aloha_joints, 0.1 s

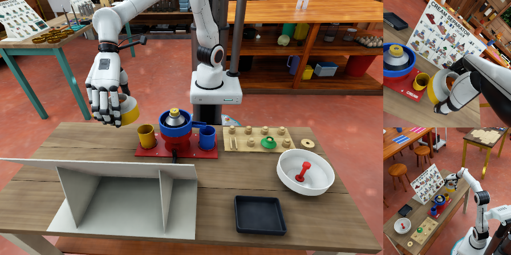R joints 43 13 94 18 57 -74, 578 -331 906, -1 2 -100, 100 -1 -1, 117, tips 21 -2 177, 30 141 179, 5 132 178, -18 134 172, -39 134 152. Torso joints 330. Camera 1170 -40 1328, -76 -5 -65, -5 100 -2
[0.743, 0.235, 1.643, 0.307, 0.996, -1.286, 0.86, 0.021, -0.002, 0.177, 0.030, 0.141, 0.179, 0.005, 0.132, 0.178, -0.018, 0.134, 0.172, -0.039, 0.134, 0.152, 0.330]

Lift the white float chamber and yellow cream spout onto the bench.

[0.802, 0.328, 1.589, 0.350, 0.983, -1.374, 0.75, 0.024, 0.024, 0.179, 0.029, 0.131, 0.181, 0.006, 0.127, 0.178, -0.017, 0.134, 0.172, -0.039, 0.136, 0.152, 0.330]
